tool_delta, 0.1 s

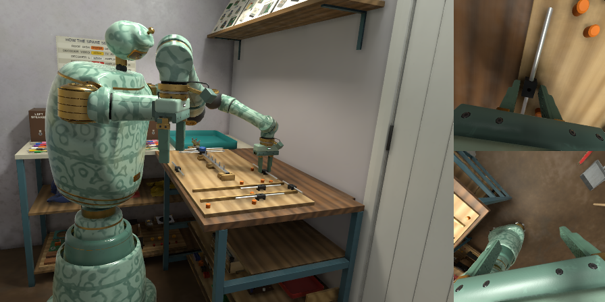R -114 169 691, 0 100 0, -13 0 -99, 110. L 200 404 1392, 0 100 -1, -93 0 -37, 36. Base. Camera 440, 1 23 97, 100 -6 0

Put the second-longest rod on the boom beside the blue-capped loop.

R500500500 L500500500500500500464 B500500500
